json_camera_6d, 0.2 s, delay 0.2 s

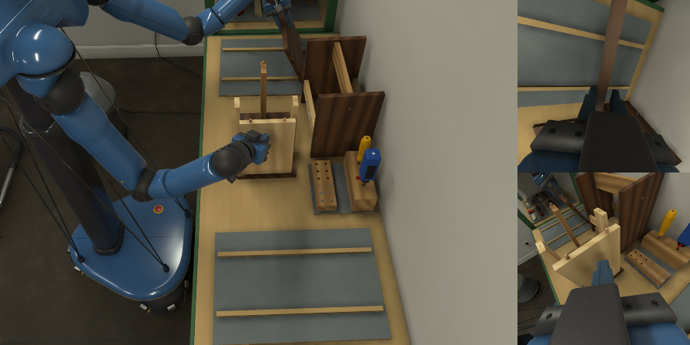R 17 -95 1329, 42 -31 85, 87 40 -29, 0. L 99 -552 1746, 34 55 76, 94 -22 -26, 27. Base. Camera 1278, 0 -59 -80
{"right": {"position": [0.017, -0.095, 1.329], "rotation": [0.246, -0.863, -0.441, 0.872, 0.396, -0.289], "gripper": 0.000}, "left": {"position": [0.099, -0.552, 1.746], "rotation": [-0.022, -0.808, 0.589, 0.939, -0.218, -0.264], "gripper": 0.027}, "base": [0.000, 0.000, 0.000]}

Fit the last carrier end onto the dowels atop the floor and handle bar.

{"right": {"position": [0.018, -0.095, 1.329], "rotation": [0.246, -0.863, -0.441, 0.872, 0.396, -0.289], "gripper": 0.000}, "left": {"position": [0.100, -0.550, 1.750], "rotation": [-0.022, -0.808, 0.589, 0.939, -0.219, -0.265], "gripper": 0.000}, "base": [0.000, 0.000, 0.000]}
